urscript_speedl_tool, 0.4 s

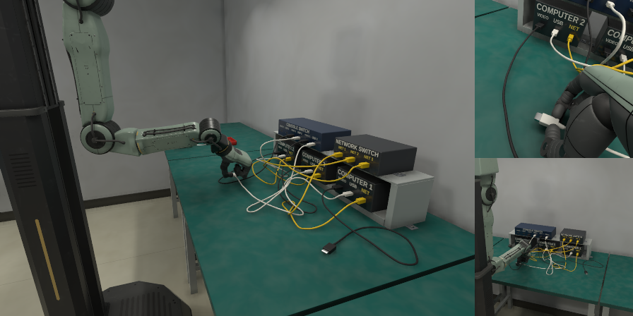R -17 393 995, -15 94 31, 94 4 34, 4, tips 23 40 128, 25 70 131, 8 54 75, -13 52 67. Base. Camera 1211, -1 30 95, 100 2 0

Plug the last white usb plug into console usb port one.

speedl(in_tool([-0.013, 0.002, 0.040, 0.00, 0.00, 0.00]), a=5)
rq_move(255)
set_thumb([0.000, 0.000, 0.000])
set_index([0.000, 0.000, 0.000])
set_middle([0.000, 0.000, 0.000])
set_ring([0.000, 0.000, 0.000])
set_base([0.000, 0.000, 0.000])
